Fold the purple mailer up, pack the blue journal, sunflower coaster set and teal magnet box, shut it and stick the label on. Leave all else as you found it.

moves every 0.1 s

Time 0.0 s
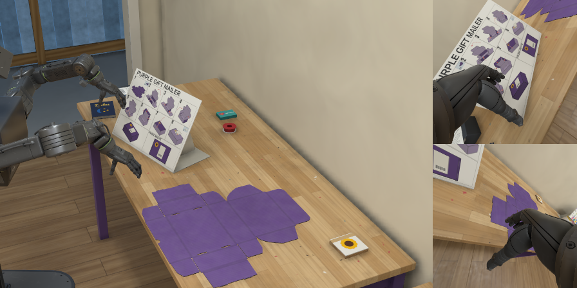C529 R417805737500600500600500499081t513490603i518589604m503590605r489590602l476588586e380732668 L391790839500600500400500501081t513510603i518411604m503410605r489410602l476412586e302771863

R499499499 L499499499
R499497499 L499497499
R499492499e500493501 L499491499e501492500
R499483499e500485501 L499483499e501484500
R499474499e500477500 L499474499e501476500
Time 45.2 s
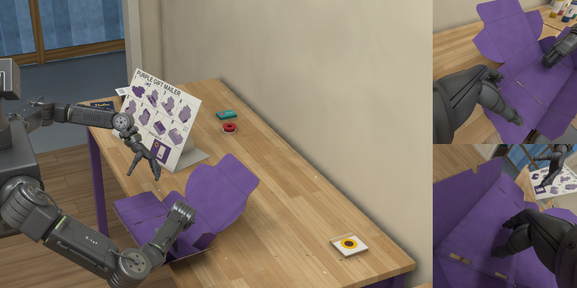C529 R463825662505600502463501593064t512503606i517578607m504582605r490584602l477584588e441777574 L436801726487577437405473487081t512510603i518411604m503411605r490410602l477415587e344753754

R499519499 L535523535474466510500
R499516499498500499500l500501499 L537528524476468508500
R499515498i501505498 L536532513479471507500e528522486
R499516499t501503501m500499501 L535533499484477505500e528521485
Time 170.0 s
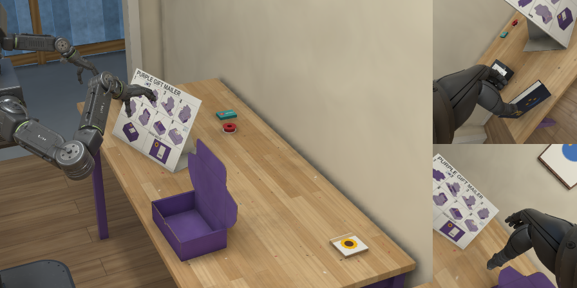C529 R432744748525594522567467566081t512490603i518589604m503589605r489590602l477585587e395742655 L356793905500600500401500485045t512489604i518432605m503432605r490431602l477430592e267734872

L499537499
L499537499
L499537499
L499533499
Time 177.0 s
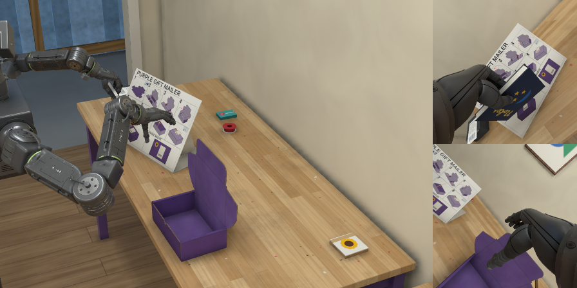C529 R453744701524594523566467567081t512490603i518589604m503589605r489590602l477585587e417742607 L400768819517598505406517472008t512472604i517451606m504452604r489453602l477454591e297740825

B498427504
B499427504
B499428504
B498430504
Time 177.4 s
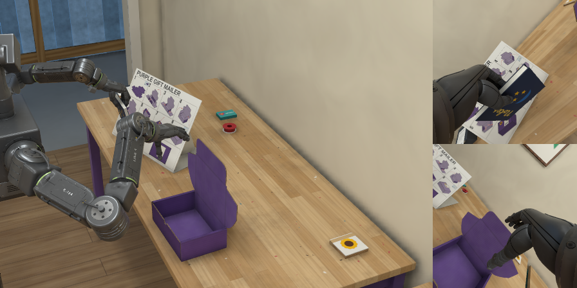C529 R465744675524594523565467568081t512490603i518589604m503589605r489590602l477585587e431742580 L411768792517598505406517471008t512472604i517451606m504452604r489453602l477454591e308740796

B498433504
B498437503
B499442503
B499448503
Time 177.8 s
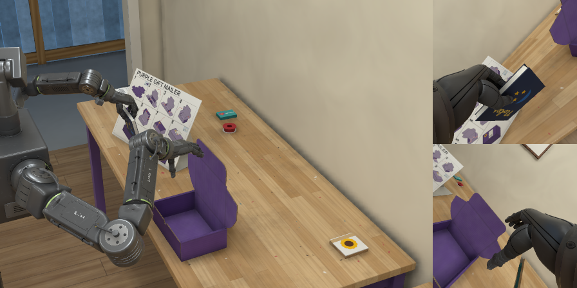C529 R476744651523594524565467569081t512490603i518589604m503589605r489590602l477585587e442742557 L421768768516598506406517470009t511472604i517451606m504452604r489453602l477454591e318740772

B499454503
Lt502474489i499517492 B499460502
B499468502
B499476502
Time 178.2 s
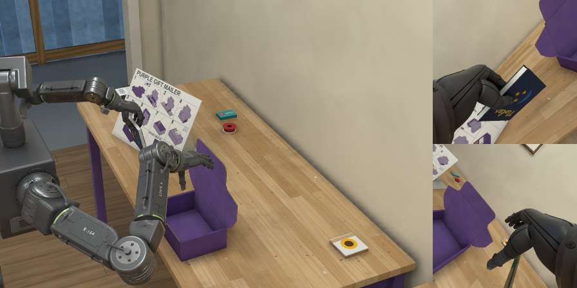C529 R484744637523594524564467569081t512490603i518589604m503589605r489590602l477585587e450742542 L427768753516598506407517469009t511473604i517451605m504452604r489453602l476454591e324740756

B499484501
B500491500
hold
hold
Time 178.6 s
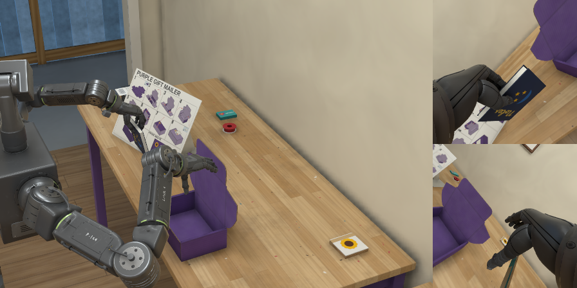C529 R485744633523594524564467569081t512490603i518589604m503589605r489590602l477585587e453742538 L429768749516598506407517469009t511473604i516451605m504452604r489453602l476454591e326740752

hold
hold
Lt504474489i500517492l499500500
hold
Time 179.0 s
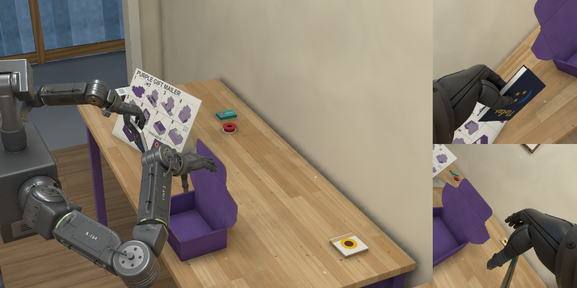C529 R485744634523594524564467569081t512490603i518589604m503589605r489590602l477585587e452742538 L429768750517598506407517469009t511473604i515451605m504452604r489453602l476454591e326740752

Li501518492m500506498l501500500
Li503519491m500505498
hold
Li500517492
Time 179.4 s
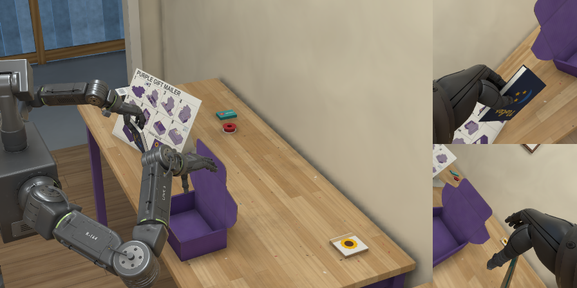C529 R485744634523594524564467569081t512490603i518589604m503589605r489590602l477585587e452742538 L429768750516598506407517469009t511473604i517452605m503452605r489453602l477454591e326740752

hold
hold
L506499476501502501500
L514500454502503502500
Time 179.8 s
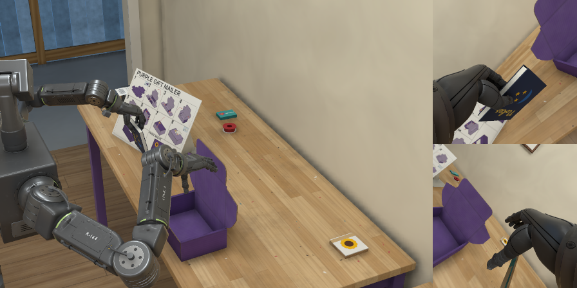C529 R485744634523594524564467569081t512490603i518589604m503589605r489590602l477585587e452742538 L429768749516598506407517469009t511473604i518452605m503452605r489453602l477454591e326741752

L521501435503504502500
L525503430504504501500e559523500
L528504430504504501500e564515498
L529505432504503500500e566503496
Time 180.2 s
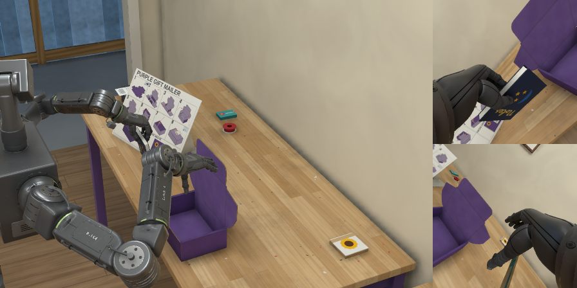C529 R485744634523594524564467569081t512490603i518589604m503589605r489590602l477585587e452742538 L436769732515599508405516473009t511473604i518452605m503452605r489453602l477454591e342747753

L531506436503503500500e567494493
L532508439503502499500e567485489
L533509444503501499500e565478486
L534510447503501498500t505474489e564474481
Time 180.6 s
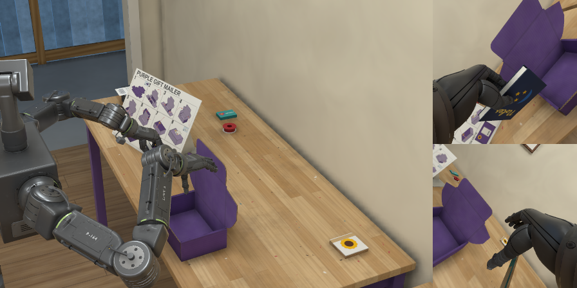C529 R485744633523594524564467569081t512490603i518589604m503589605r489590602l477585587e452742538 L447772711515598511404517476009t511473604i518452605m503452605r489453602l477454591e363745751

L536511451503500498500e562472477
L539513453503499497500e561472472
L544517455502497496500e563472464
L548522456502494495500e564474455
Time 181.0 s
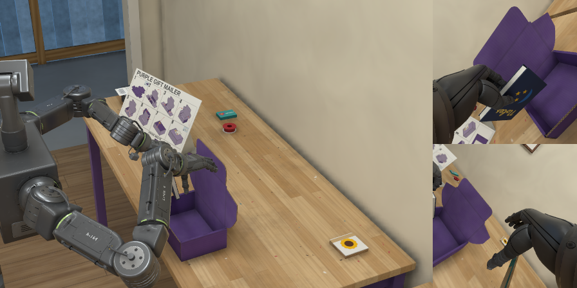C529 R485744633523594524564467569081t512490603i518589604m503589605r489590602l477585587e452742538 L460776696516598515405520476009t512473604i518452605m503452605r489453602l477454591e382736744

L548527461502493494500e558476453
L545531468502492493500e552480451
L535536479503494492500e541486456
L525539488503496492500e530498465
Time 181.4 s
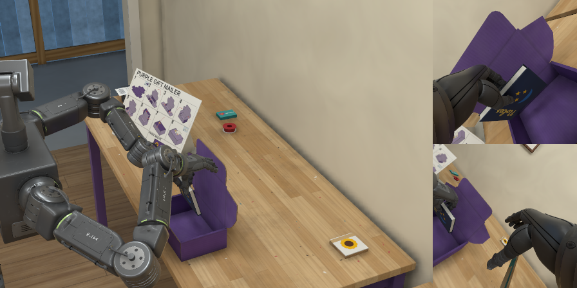C529 R486744633523594524564467569081t512490603i518589604m503589605r489590602l477585587e452742538 L475785686521596519408526469009t512473604i518452605m503452605r489453602l477454591e399730730

L515544495504498491500e520514476
Re501502501 L510547499503500491500e513527483
L507544501503500492500e508530489
L506539501502501494500e507528489
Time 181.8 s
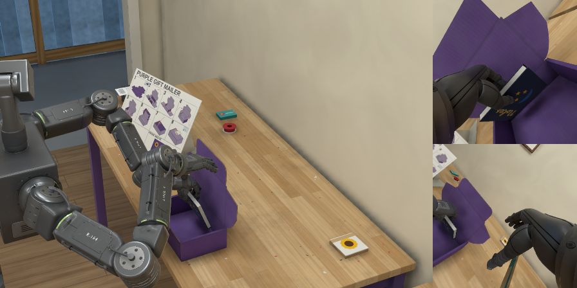C529 R485744633523594524564467569081t512490603i518589604m503589605r489590602l477585587e452742538 L480799685529593523412535469009t512473604i518452605m503452605r489453602l477454591e405734723

L505531502501500496500
L504524502
L503517503500500498500
L501511502
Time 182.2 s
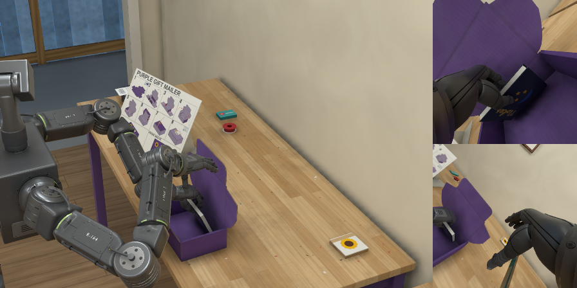C529 R485744633523594524564467569081t512490603i518589604m503589605r489590602l477585587e452742538 L482808685532592524413538470009t512473604i518452605m503452605r489453602l477454591e406741721

L500505502
Lt503476491i499514494
L498500501499500500500t503479493i499512495m500504498r500502500
L497501501498499500500t502485496i500509497m500502499r500501500
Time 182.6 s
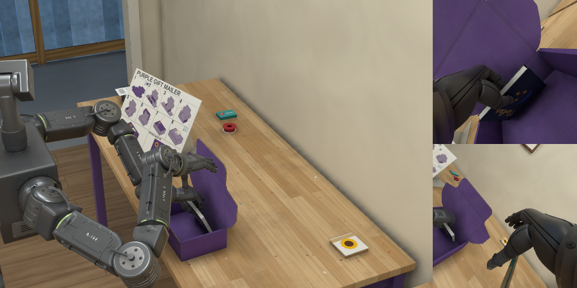C529 R485744633523594524564467569081t512490603i518589604m503589605r489590602l477585587e452742538 L482809686532591524413539470009t512473605i518451605m503452604r489454602l477454591e406742721

L497501501497499500500t501495499i500503499m500501500
L496501501496499500500t500500499i501500500m501500500r500500499
L496501501496499501500t500501499i500499500m500499500r500499500l500499500
L496502501495499501500t500499500i500501500
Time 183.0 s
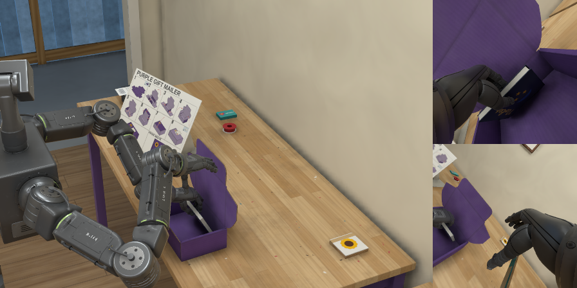C529 R485744633523594524564467569081t512490603i518589604m503589605r489590602l477585587e452742538 L481809686532592521413538467012t512476605i518450606m503452605r489453602l477454591e405742722

L495502501495499501500t500499500i499500500r500499500l500498500
L494501501495499501500t500502500i499496500m500496500r500496500l500496500
L494501500495499501500t500507499i499489499m500490500r500489500l499488501
L494502500495499501500t500501499i500496499m500497500r500495500l500493500
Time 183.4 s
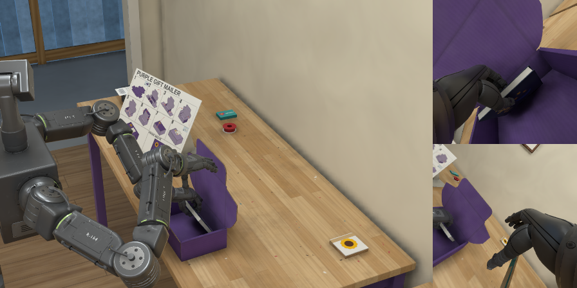C529 R485744633523594524564467569081t512490603i518589604m503589605r489590602l477585587e452742538 L480810686531594517413535465019t513478605i517446605m503447604r489449602l477449591e404743724

L495502500496499501500t500505499i500494500m500494501r500492500l500492500
L495502500496499501500l500495500
L495503500t500509499i500492500m500490500r500490500l500490500
L494503499498499501500t500504500i500498500m500496500r500496500l500495500
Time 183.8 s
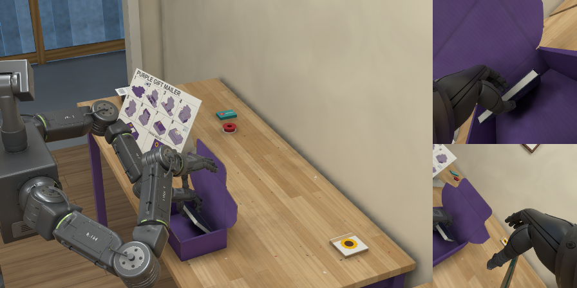C529 R485744633523594524564467569081t512490603i518589604m503589605r489590602l477585587e452742538 L479811685530595513413532462031t513484604i517440605m503441605r489440602l477439592e403744725

L494505499t500508500i500494500m500493500r500493500l500493500
L494506498499499501500i500497500m500497500r500497500
L494507498499500502500t500510500i500491500m500491500r500491500l500492500
L494507498499500502500t500504500i500497500m500497500r500497500l500497500e502501497
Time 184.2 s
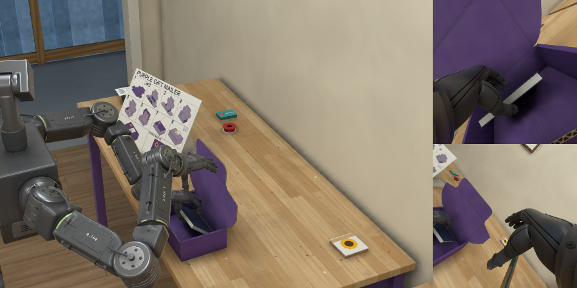C529 R485744633523594524564467569081t512490603i518589604m503589605r489590602l477585587e452742538 L477813685529595513413531461044t513491604i517435605m503435605r489435602l477433592e403745725

L495507498499500502500t500508500i500493500m500493500r500493500l500493500
L496508498499499502500t500504500i500496500m500496500r500496500l500497500
L497508499499499502500t500509499i500491500m500491500r500491500l501494499
L498508500499499503500t500504500i500496500m500496500r500496500l500497499
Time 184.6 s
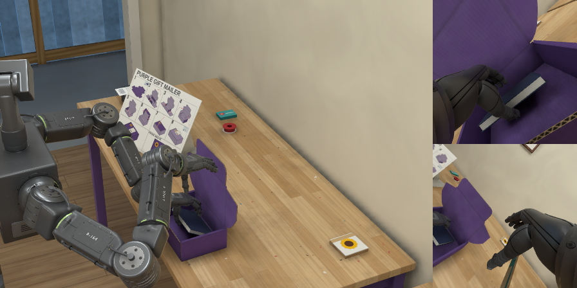C529 R485744633523594524564467569081t512490603i518589604m503589605r489590602l477585587e452742538 L476816684526596511413529460061t512500604i517427605m503427605r489426602l477425592e403745724

L498508501499499503500t500507499i500493500m500493500r500493500l500493497
L499508501499498503500t500503500i500496500m500497500r501496500l500496498
L499508501499498503500t500506500i500493500m501493500r501493500l500494497
L500508501499498503500t500502501i500497500m501497500r500497500l499496498
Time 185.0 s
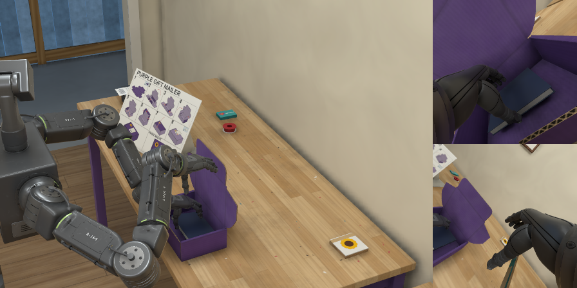C529 R485744633523594524564467569081t512490603i518589604m503589605r489590602l477585587e452742538 L476818684523597511413525459075t512508603i517419606m503420605r490419602l478421590e404747723

L500508501498498503500t500502500i500494500m500493500r500494500l499493497
L499508501498499503500t500498501m500496500
L499507501498499503500t500501500i500495499m500494500r500494500l500494497
L499507501499499503500t500502500i500496499m500495500r500495499l500495497
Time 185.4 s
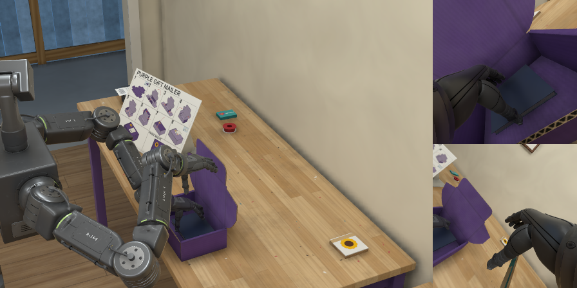C529 R485744633523594524564467569081t512490603i518589604m503589605r489590602l477585587e452742538 L476821684519598509412522457081t512509604i518413605m503414605r490413602l477415587e404748723

L499507501499499503500t500504498i500495498m500494498r500495498
L499506500499499503500t500502499i500498499m500497499r500498499
L498506500t500506497i500495497m500495497r500495498l499493495
L496506499499500502500t500501500i500498499m500499500r500499500l499497498
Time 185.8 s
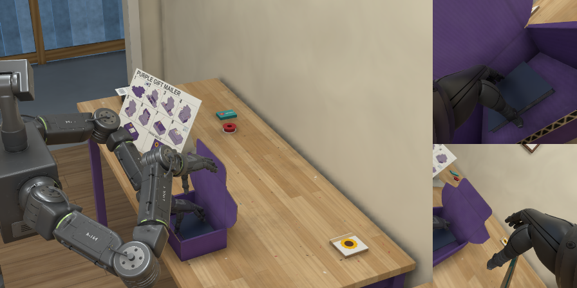C529 R485744633523594524564467569081t512490603i518589604m503589605r489590602l477585587e452742538 L476823684516598508412518456081t512513602i518411604m503408604r489408601l477412586e404749722

L495506499499500502500t500506497i500491495m500494497r500494497l499494495
L494505499t500505497i500492495
L495503499499500501500i500492495l500495496
Ll500497498
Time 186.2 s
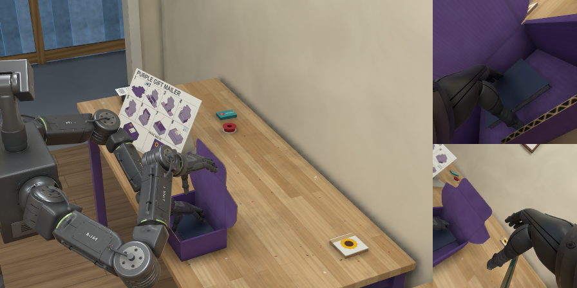C529 R485744633523594524564467569081t512490603i518589604m503589605r489590602l477585587e452742538 L475825684514599508412516456081t512518599i517406602m503403601r489403598l477409584e404750722

Lt502501499
Lt501500500l499497498
Ll499497498
Lt499500500
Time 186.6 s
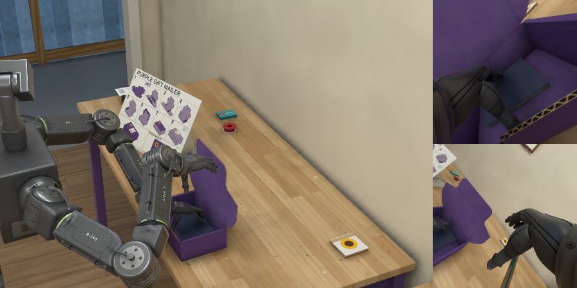C529 R485744633523594524564467569081t512490603i518589604m503589605r489590602l477585587e452742538 L475825684514599507412516456081t513519599i517405602m503402601r489402598l476406581e404750722

Lt499500500l500499499
hold
R498499501 L499500501
R498499502
L498500502
R498499502
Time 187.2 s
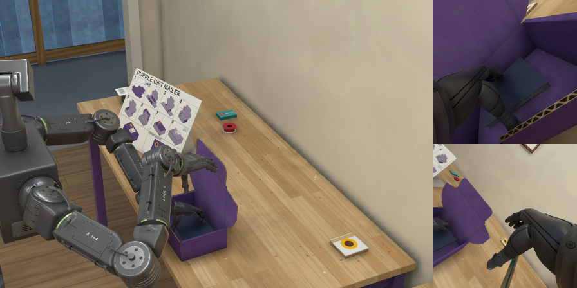C529 R485744633523594524564467569081t512490603i518589604m503589605r489590602l477585587e453742538 L475826684514599507412516456081t512519599i517405602m503402601r489402598l476405580e404751722

L498499501
hold
L499499500
hold
L499492500e502492500
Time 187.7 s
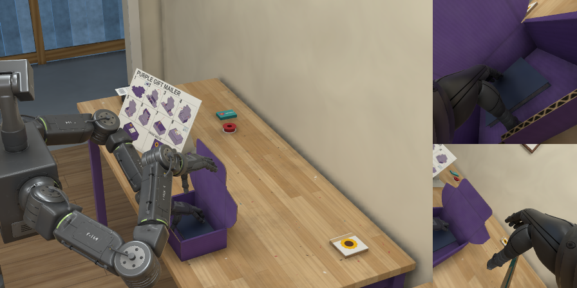C529 R485744634523594524564467569081t512490603i518589604m503589605r489590602l477585587e453742539 L474825684514599507412516456081t512519599i517405602m503402601r489402598l476405580e404750722

L499476500e501483504
L499458500e500472508
L499445501e498466511
L492438503498506500500t500497501i500500499m500503501r500503501l500502502e489461521
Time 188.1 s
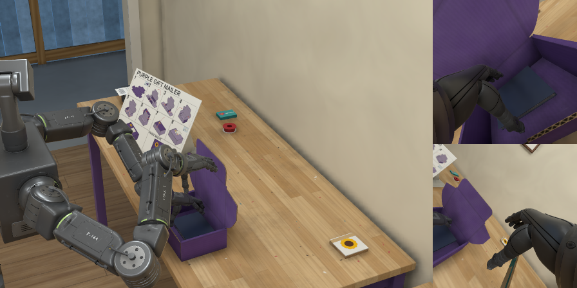C529 R485744634523594524564467569081t512490603i518589604m503589605r489590602l477585587e453742539 L474814684515599507412516456081t512519599i517405602m503402601r489402598l476405580e404744724

L478434507495517498500t500497502e470458540
L464430513493525496500t500495503i500503501m500505503r500505503l500504503e449455554
L453429519492526496500t500495502i500504501m500501500e435456557
L450428524493521496500t500498501i501501501m500501501r500500501l500504503e429459551
